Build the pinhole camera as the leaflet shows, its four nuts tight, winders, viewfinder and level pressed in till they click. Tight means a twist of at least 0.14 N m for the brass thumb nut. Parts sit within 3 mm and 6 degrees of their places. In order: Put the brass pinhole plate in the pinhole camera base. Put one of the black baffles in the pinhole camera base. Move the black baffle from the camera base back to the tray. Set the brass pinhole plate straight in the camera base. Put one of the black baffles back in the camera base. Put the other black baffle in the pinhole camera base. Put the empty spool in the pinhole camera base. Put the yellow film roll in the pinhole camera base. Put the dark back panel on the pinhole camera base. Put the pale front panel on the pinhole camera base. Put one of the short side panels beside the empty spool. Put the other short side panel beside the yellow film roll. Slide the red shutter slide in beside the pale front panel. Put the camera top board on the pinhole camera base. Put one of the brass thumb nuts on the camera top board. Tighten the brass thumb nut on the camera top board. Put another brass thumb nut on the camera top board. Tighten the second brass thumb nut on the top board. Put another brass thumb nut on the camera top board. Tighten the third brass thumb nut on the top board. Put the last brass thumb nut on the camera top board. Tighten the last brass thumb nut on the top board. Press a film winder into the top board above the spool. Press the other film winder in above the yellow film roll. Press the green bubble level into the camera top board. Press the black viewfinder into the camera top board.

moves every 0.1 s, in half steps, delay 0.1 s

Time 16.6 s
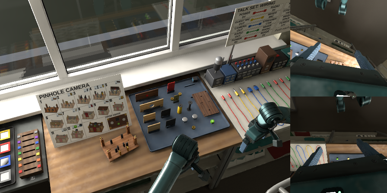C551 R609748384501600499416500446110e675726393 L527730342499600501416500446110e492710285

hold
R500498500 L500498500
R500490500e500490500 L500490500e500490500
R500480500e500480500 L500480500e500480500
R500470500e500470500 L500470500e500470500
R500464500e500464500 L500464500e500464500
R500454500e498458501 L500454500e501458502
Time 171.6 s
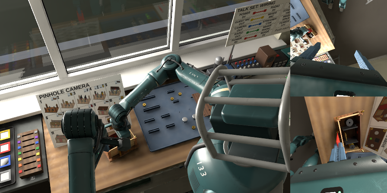C551 R471774405501600500449501586002e527696448 L466669322499600500472500404110e477648256

R498502501
R498506501
R498510501
R498510501
R500510500
R500510500
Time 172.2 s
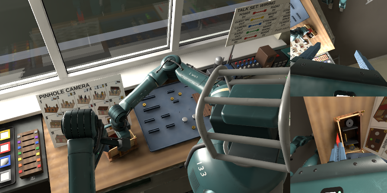C551 R470776405501600499449501586002e527697447 L466669322499600500472500404110e477648256

R500510500
R500508500
R500506500
R500500500
hold
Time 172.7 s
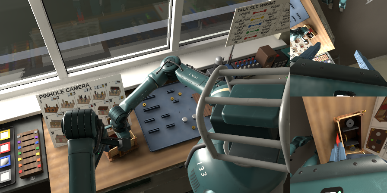C551 R470778405501600500449501586002e527698447 L466669322499600500472500404110e477648256

hold
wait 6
R503502501
hold
hold
hold
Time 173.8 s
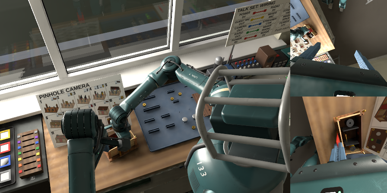C551 R471778405501600500449501586002e527698447 L466669322499600500472500404110e477648256

hold
R497502499
hold
hold
R500502500500500500500
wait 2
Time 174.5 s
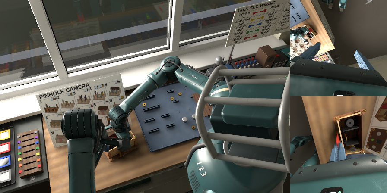C551 R471779405501600500449501586002e526698447 L466669322499600500472500404110e477648256

hold
R500512500
R500524500
R500532500
R500530500
R500524500
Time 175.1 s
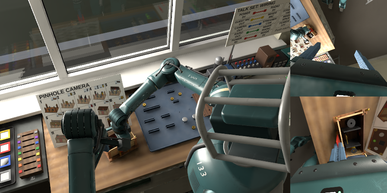C551 R471783405501600500449501586002e526701446 L466669322499600500472500404110e477648256

R500518500500500500514
R499508498500500500507
R500502500
hold
hold
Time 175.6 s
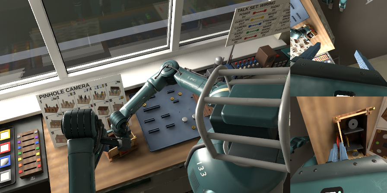C551 R471787405501600500449501586008e526703445 L466669322499600500472500404110e477648256

hold
R500478500
R506462504500504500540
R528468522498514501540
R553490543500526500540
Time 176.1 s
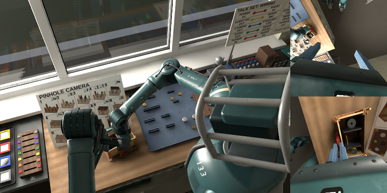C551 R472782406501600500451501587017e529700449 L466669322499600500472500404110e477648256

R572502559500534500540
R581508564498536501540
R582510567498538501540
R582510566500540500540
R582510566500540500540
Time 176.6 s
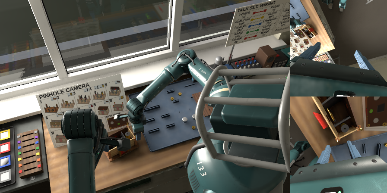C551 R490782420500600499478501598057e547698459 L466669322499600500472500404110e477648256

R584512567500538500540
R584512567500538500535
R584514567500540500500
R582512566500538500500
R580512566500538500500
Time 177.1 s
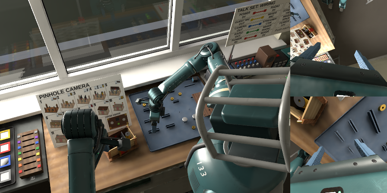C551 R512785438499600500515501599102e572694465 L466669322499600500472500404110e477648256

R582514567500538500500
R583514569500540500500
R582514567500540500500
R583514565500540500500
R582514567500538500500
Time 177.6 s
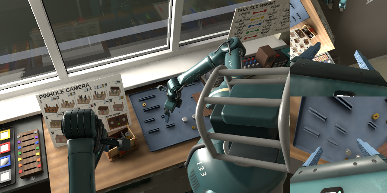C551 R534789455499600500549501587110e593687463 L466669322499600500472500404110e477648256

R582514567500538500500e549480486
R582516567500538500500e542486487
R582516566500538500500e533486487
R582516567502540499500e530488488
R584518567502538499500
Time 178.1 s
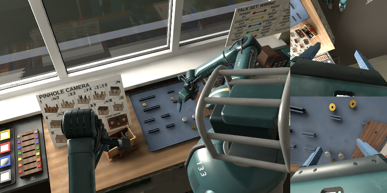C551 R559793475499600501579501561110e607681459 L466669322499600500472500404110e477648256

R579518565500536500500
R578518563502536499500
R561516551502528499500
R542514533502520499500
R519508517
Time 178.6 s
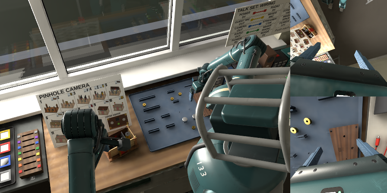C551 R577797489499600502593500536110e608681458 L466669322499600500472500404110e477648256

R507504506
R501500502500500500500
R500500500
hold
hold
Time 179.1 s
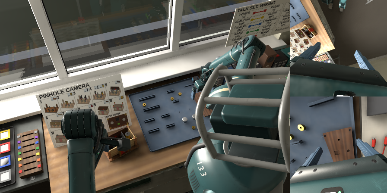C551 R580798491499600502595500531110e608681458 L466669322499600500472500404110e477648256

hold
R500502500500500500488
R502508499
R504510500499500498500
R504510500
R504510498
